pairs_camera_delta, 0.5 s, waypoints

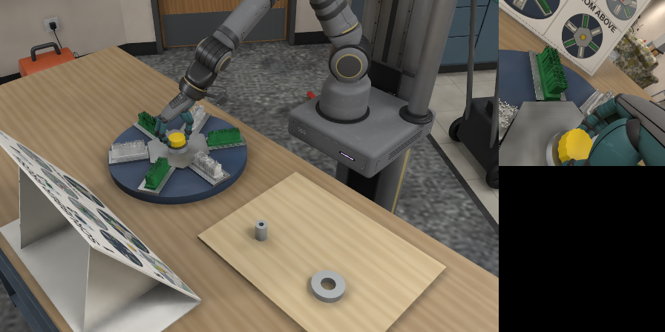R -168 -63 1134, 2 77 64, -93 25 -27, 32, tips 9 17 104, 14 62 105, 2 62 105. Base. Camera 726, 0 -77 -63

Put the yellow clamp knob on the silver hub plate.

position x=-2 y=-3 z=+2 rotation rx=+0.8 ry=+52.8 rz=+44.8 grip=-15 thumb thumb_x=+7 thumb_y=+38 thumb_z=-16 index index_x=+2 index_y=-27 index_z=-10 middle middle_x=+2 middle_y=-15 middle_z=-5 | base forward=+0 left=+0 turn_left=+0.0
